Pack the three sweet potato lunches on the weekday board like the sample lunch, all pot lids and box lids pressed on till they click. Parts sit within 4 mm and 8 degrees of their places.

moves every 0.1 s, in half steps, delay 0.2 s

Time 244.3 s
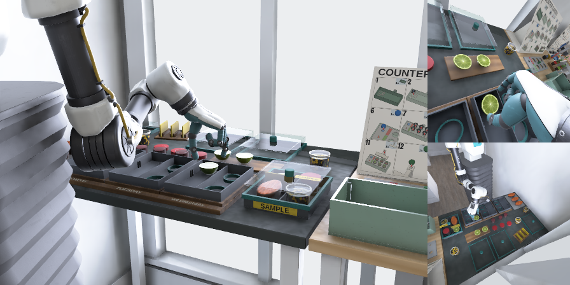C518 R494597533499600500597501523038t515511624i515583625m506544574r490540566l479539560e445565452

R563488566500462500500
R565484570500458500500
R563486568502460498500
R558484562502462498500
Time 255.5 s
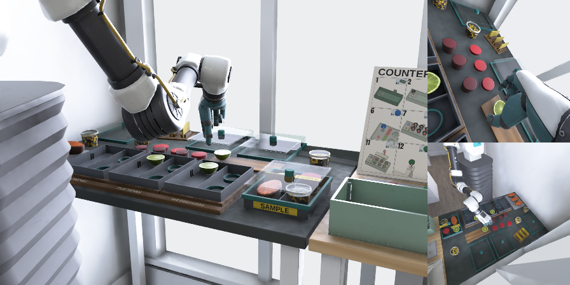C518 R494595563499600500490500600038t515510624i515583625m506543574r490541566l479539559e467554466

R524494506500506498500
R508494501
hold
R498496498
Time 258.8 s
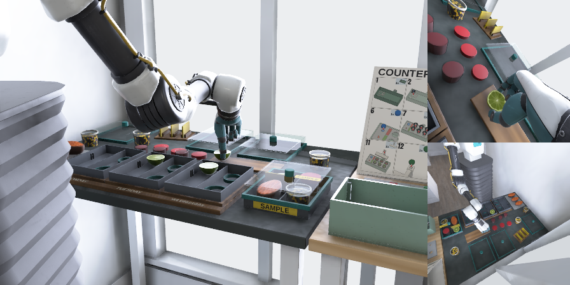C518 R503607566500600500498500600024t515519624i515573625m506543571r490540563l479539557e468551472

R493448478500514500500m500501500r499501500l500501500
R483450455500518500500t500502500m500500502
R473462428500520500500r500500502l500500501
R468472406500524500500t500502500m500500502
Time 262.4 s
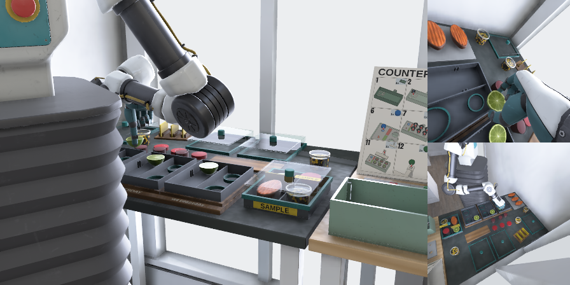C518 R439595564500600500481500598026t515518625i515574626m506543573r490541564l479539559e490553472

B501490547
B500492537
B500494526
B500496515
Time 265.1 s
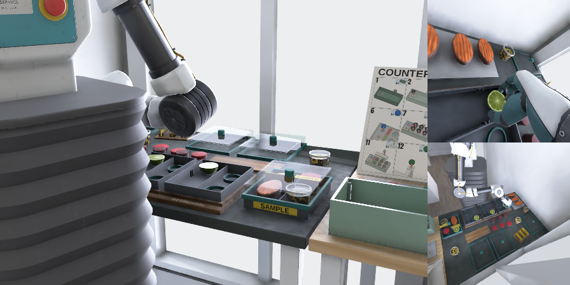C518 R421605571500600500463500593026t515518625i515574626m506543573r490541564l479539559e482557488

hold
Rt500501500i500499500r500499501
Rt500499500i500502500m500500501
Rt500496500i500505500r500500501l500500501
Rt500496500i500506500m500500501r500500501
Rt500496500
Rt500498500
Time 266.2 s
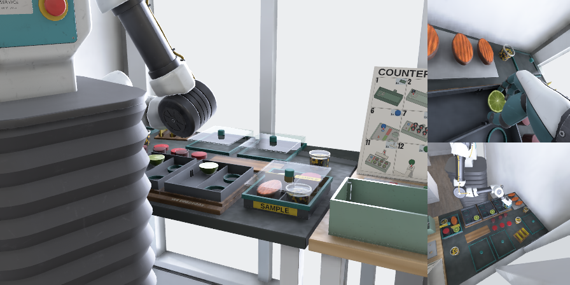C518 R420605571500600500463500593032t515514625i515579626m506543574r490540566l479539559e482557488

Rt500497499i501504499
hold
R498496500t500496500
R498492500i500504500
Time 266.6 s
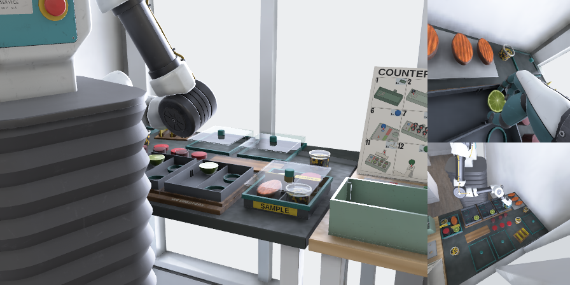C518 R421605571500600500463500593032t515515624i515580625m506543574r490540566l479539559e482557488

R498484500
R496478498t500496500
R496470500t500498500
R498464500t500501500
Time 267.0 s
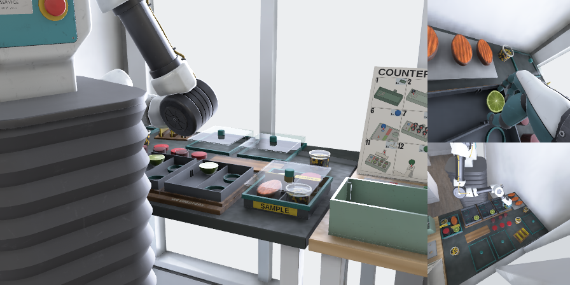C518 R421604571500600500463500593036t515512624i516582625m506543574r490540566l479539560e483557488

R498466500t500502500i500498500
hold
hold
hold
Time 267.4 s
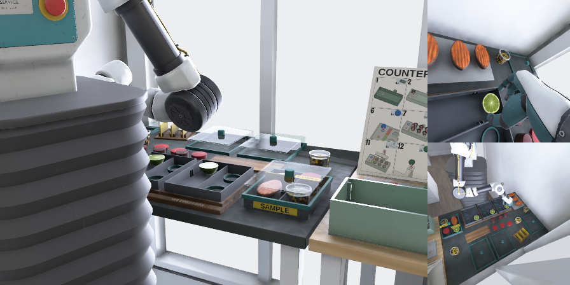C518 R420598571500600500463500593036t515512624i516582625m506543574r490540566l479539560e485555491

hold
Rt500498501i500503502m500500505
Rt500490501i503511502m499505523
Rt500482500i505517500m498522541
Rt500480498i506516498m497554542
Rt500486498i505513498m500551525
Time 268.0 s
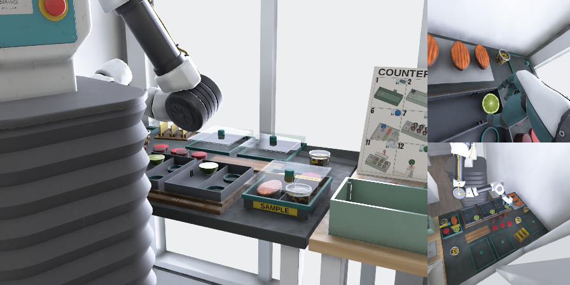C518 R420598571500600500463500593042t515509625i516587627m507543583r490540566l479539560e485555491

Rm503538507
hold
hold
R507496514502496498500t500505501i500492501m500494499
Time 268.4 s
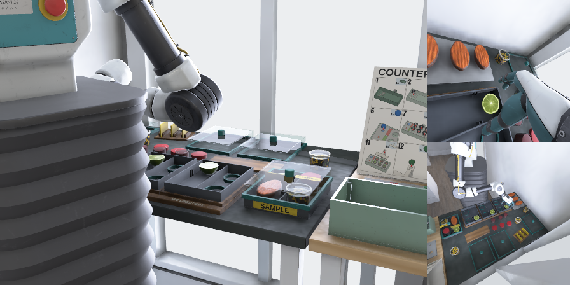C518 R420598571500600500463500593096t515488623i523605624m505600626r490540566l479539560e485555491

R516494531502490496500t500511501i500484501m500489499
R530492552504482494500t500515501i500486501m500488500
R536490566505474492500t500512500i501488500m500487500
R545488581509468491500t500512500i500488500m500488500
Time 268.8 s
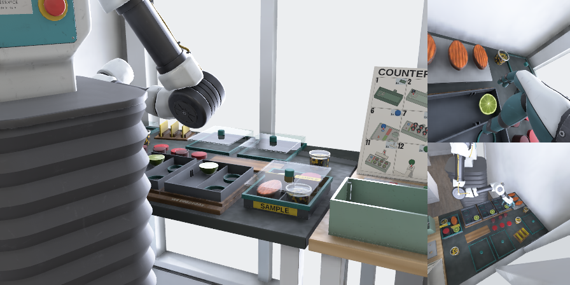C518 R422598574501600501460500592089t515494624i523596625m506599625r490540566l479539560e488553494

R550488589509466491500t500513500i500489500m500488500
R558488594511464489500t500512500i500488500m500488500
R562488592511462489500t500510500i500488500m500488500
R568486590513462491500t500509500i500487500m500488500
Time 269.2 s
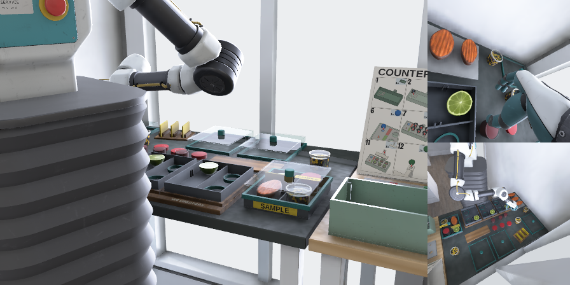C518 R431596589506600506443498582056t515511625i523580626m506583625r490540566l479539560e500537511

R572486585514462493500t500509500i500489500m500488500
R569486576514468495500t500510500i500494500m500493500
R564488562512472495500t500509500i500497500m500495500
R562488552510474495500t500505500m500497500
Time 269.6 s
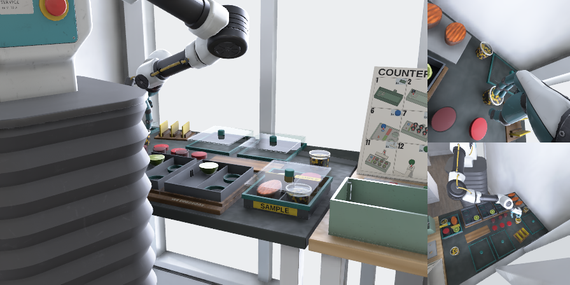C518 R444594607509598516424496565028t515523625i524565626m506567625r490540566l479539560e505519525

R559488546510474495500t500501499i500498499m500499499
R555490542510476495500t500501500i500499500m500499500
R553490539508478495500
R557490540508476497500i500501500
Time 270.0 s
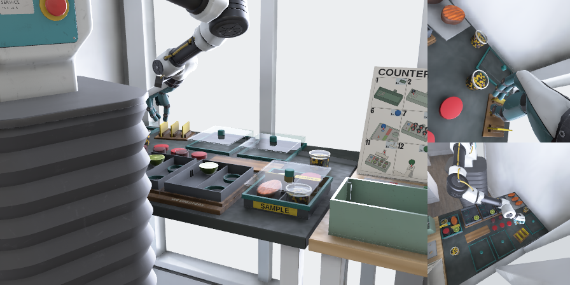C518 R456593619508597524414495550015t515531624i524561625m506562625r490540566l479539560e505509532

R559488542510474499500
R551490537510476499500
R538492528508482499500
R521494513504488498500
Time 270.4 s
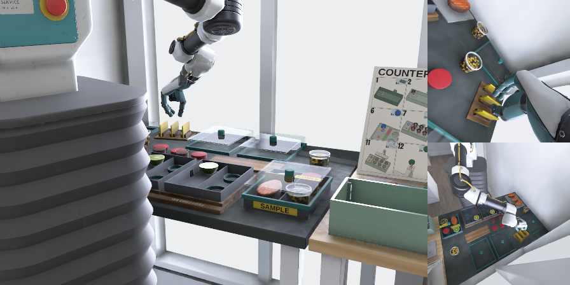C518 R468591627506595531407494536015t515532625i524561625m506561625r490540566l479539560e501510535

hold
hold
R498496496
hold
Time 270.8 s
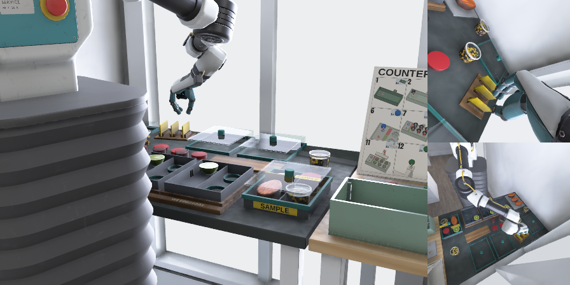C518 R473591632503594535404493527015t515532625i524562625m506561625r490540566l479539560e497515537

hold
R500510498
R500524498
R498538498
R498540500500502500500
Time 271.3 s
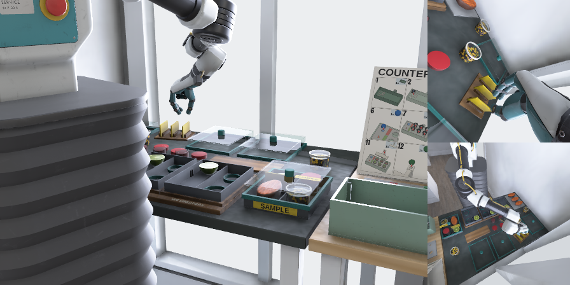C518 R473591632503594535404493527015t515532625i524562625m506561625r490540566l479539560e497515537

R498540498
R498534498
R498524496
R498516496
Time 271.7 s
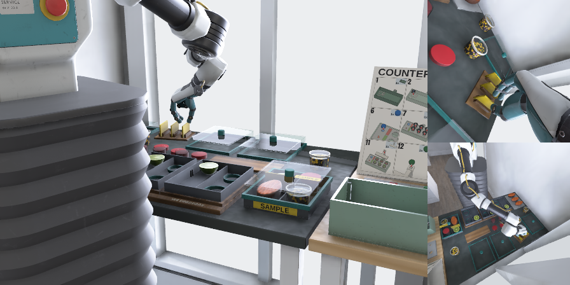C518 R473599632503594534404493528015t515532625i524562625m506561625r490540566l479539560e491523538

R498506496
hold
hold
hold
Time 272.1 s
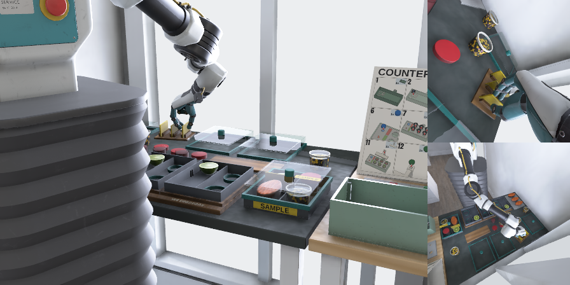C518 R473604632503594534404493528015t515532625i524562625m506561625r490540566l479539560e487526539

hold
hold
R500492494
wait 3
Rt500506500i500496500m500495500
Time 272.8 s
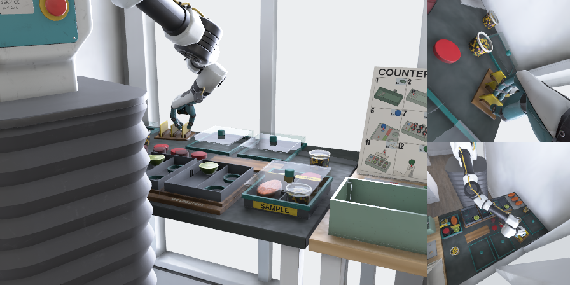C518 R473604632503594535404493528015t515532625i524562625m506561625r490540566l479539560e488526539

Ri500495500
Rt500506500i500495500m500495500
Rt499505500i500495500m500495500
Rt499505500i500495500m500495500
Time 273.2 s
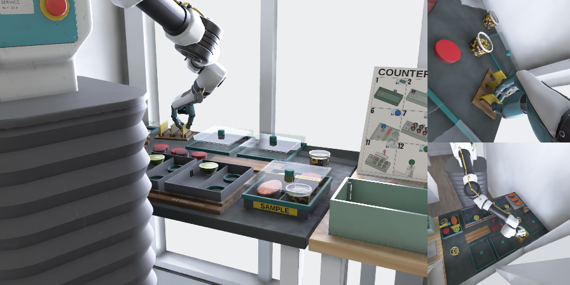C518 R473604632503594534404493528006t516537625i524558625m506557625r490540566l479539560e488526539

Rt500501500i500494500m500499500
Rt502518493i498493497m499493496r500500499l500500499
Rt505536481i496485492m499485490r500500497l500500497
Rt508548468i494478487m498478485
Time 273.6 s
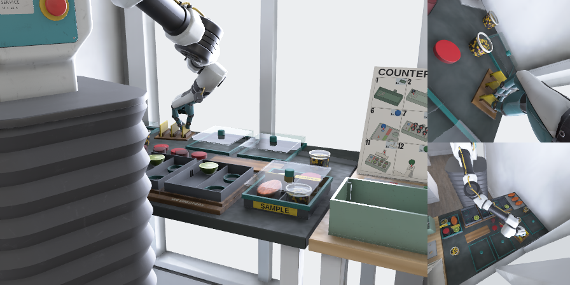C518 R473604632503594535404493528001t515538625i524553626m506554626r490540566l479539559e488526539

R500486496500506500500t508545469i494477487r500500497l501501497
R498474496500512498500r500500497
R500456496500522498500t507544471m499478486r500500497l501501498
R498446496500530498500r500500497l500500498
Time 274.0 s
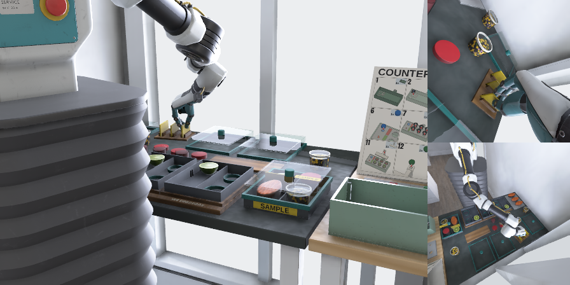C518 R473603632504594534405493530000t516542624i524554625m506554625r490540562l479540556e488526538

R491448491500532496500
R481458485500530498500r500501497l500500498
R475466482500526498500
R473472480500526500500
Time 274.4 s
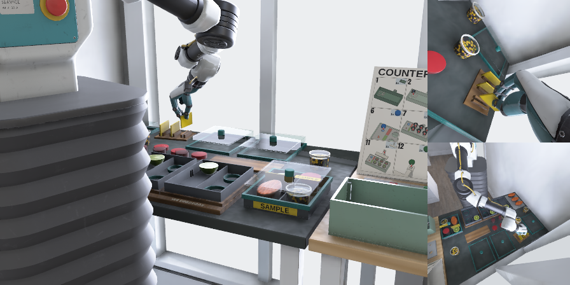C518 R473595631511594533411495545000t516542624i525554625m506554625r491540559l479540554e499517534

R468480476498524500500r499501499l500501499
R466486474498524500500
R464488470498526500500
R458488465500532498500i493476487r500502499l500500499
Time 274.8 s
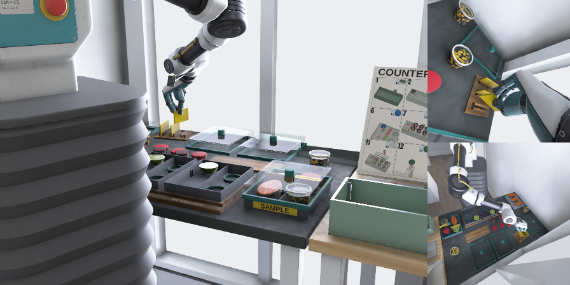C518 R468591628518594529420496560000t516542624i525554625m506554625r490541557l478541552e504510532

R451490459500538498500
R447492457500540498500
R447494457498542498500
R447494457498542498500
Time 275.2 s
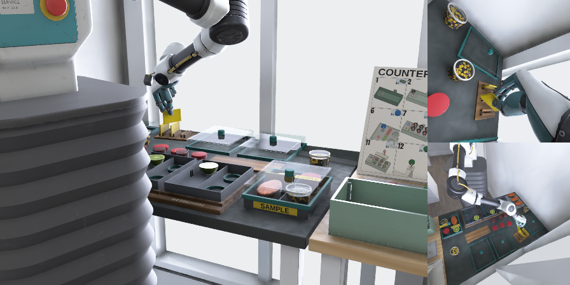C518 R460589621524594524435498576000t516542624i525554625m506554625r490543556l478542551e505514529

R447496459498542498500
R447498457496540498500
R447498457496540498500
R447496457496540498500
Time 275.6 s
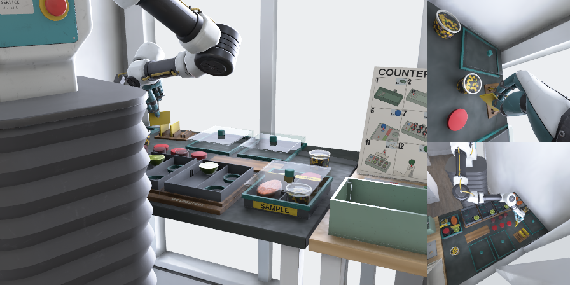C518 R451589613531594515458499591000t516542624i525554625m506554625r490543556l478541551e499531522

R447498459496542498500
R449498459496542498500
R449498459496542498500
R449498457496540498500
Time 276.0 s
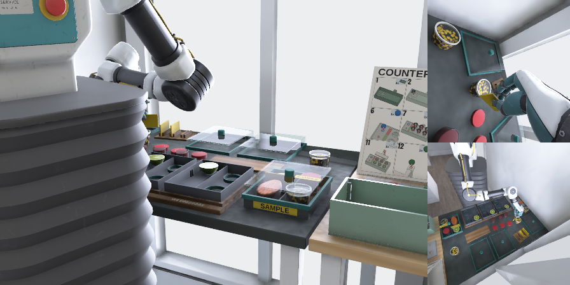C518 R441589604533594504484502599000t516542624i525554625m506554625r490543556l478541551e481550516

R447498457496540498500
R449498457496540500500
R449498459496542500500t505543471i493475486
R451498459498542500500
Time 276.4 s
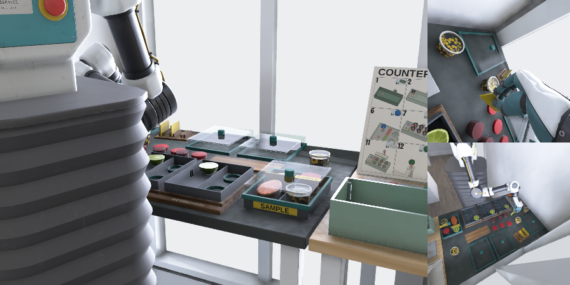C518 R431589596533594492511504599000t516542624i525554625m506554625r490543556l478541551e460560512

R451498459498540500500
R455496461496536500500
R462496468496530500500
R479496481498518500500
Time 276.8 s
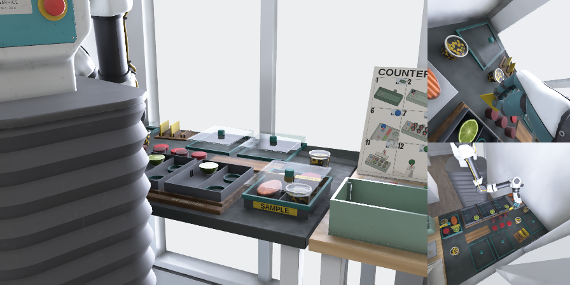C518 R422589588529594482537506593000t516542624i524554625m506554625r490543556l478541551e442563509

R491498493
hold
hold
hold
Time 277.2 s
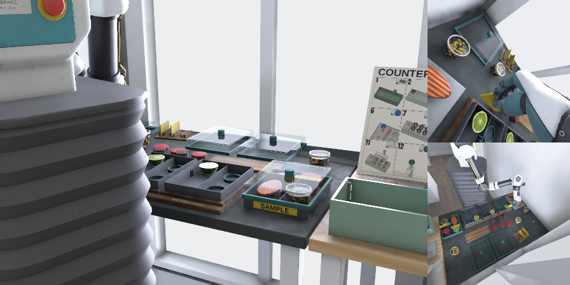C518 R418589585527594478547507588000t516542624i524554625m506554625r490543556l478541551e434563508

hold
hold
R500498498
hold
hold
R500498498
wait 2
B497504500
B489513500
